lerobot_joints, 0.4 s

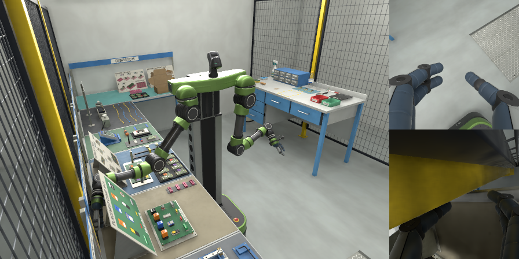R joints 77 40 61 72 -67 100, 398 -878 926, 57 -23 -79, -79 11 -61, 62, tips 0 -13 146, 12 60 147, -12 74 147. L joints 99 -17 123 52 -108 44, 169 552 809, 33 51 -79, 78 -62 -6, 35, tips 0 26 146, 12 -25 147, -12 -25 146. Torso joints 556. Base. Camera 1425 -790 1866, -82 37 -43, 43 90 -5
{"right_j1.pos": 77.5, "right_j2.pos": 39.7, "right_j3.pos": 61.0, "right_j4.pos": 71.6, "right_j5.pos": -66.5, "right_j6.pos": 100.4, "right_grip.pos": 49, "right_thumb_x.pos": 0.0, "right_thumb_y.pos": -12.7, "right_thumb_z.pos": 145.7, "right_index_x.pos": 11.5, "right_index_y.pos": 59.6, "right_index_z.pos": 146.9, "right_middle_x.pos": -11.5, "right_middle_y.pos": 73.8, "right_middle_z.pos": 146.7, "left_j1.pos": 99.2, "left_j2.pos": -16.7, "left_j3.pos": 123.4, "left_j4.pos": 52.1, "left_j5.pos": -108.1, "left_j6.pos": 44.3, "left_grip.pos": 27, "left_thumb_x.pos": 0.0, "left_thumb_y.pos": 26.4, "left_thumb_z.pos": 145.6, "left_index_x.pos": 11.5, "left_index_y.pos": -25.3, "left_index_z.pos": 146.6, "left_middle_x.pos": -11.5, "left_middle_y.pos": -25.3, "left_middle_z.pos": 146.3, "t1.pos": 555.9, "forward.pos": 0.0, "left.pos": 0.0, "turn_left.pos": 0.0}

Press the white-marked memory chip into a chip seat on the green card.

{"right_j1.pos": 78.3, "right_j2.pos": 38.6, "right_j3.pos": 62.8, "right_j4.pos": 71.5, "right_j5.pos": -67.0, "right_j6.pos": 100.7, "right_grip.pos": 49, "right_thumb_x.pos": 0.0, "right_thumb_y.pos": -12.0, "right_thumb_z.pos": 145.4, "right_index_x.pos": 11.5, "right_index_y.pos": 59.6, "right_index_z.pos": 146.8, "right_middle_x.pos": -11.5, "right_middle_y.pos": 73.7, "right_middle_z.pos": 146.6, "left_j1.pos": 99.1, "left_j2.pos": -16.7, "left_j3.pos": 123.4, "left_j4.pos": 52.1, "left_j5.pos": -108.1, "left_j6.pos": 44.3, "left_grip.pos": 28, "left_thumb_x.pos": 0.0, "left_thumb_y.pos": 26.4, "left_thumb_z.pos": 145.0, "left_index_x.pos": 11.5, "left_index_y.pos": -25.8, "left_index_z.pos": 146.3, "left_middle_x.pos": -11.5, "left_middle_y.pos": -25.4, "left_middle_z.pos": 146.1, "t1.pos": 555.9, "forward.pos": 0.0, "left.pos": 0.0, "turn_left.pos": 0.0}
